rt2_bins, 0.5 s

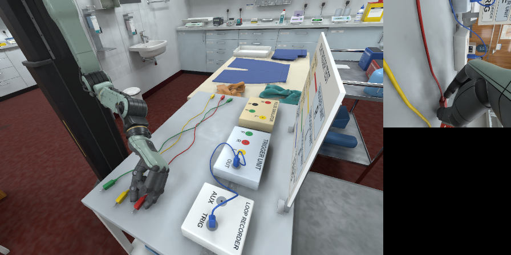R 611 -308 16, 1 -77 -64, 100 2 0, 12, tips 19 34 149, 20 78 150, 8 52 89, -14 49 80. Base. Camera 883 -455 433, -42 69 -59, 88 47 -8

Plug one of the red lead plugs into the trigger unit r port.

0 128 128 128 128 128 128 255 128 133 128 129 122 128 128 128 128 128 128 128 128 128 128
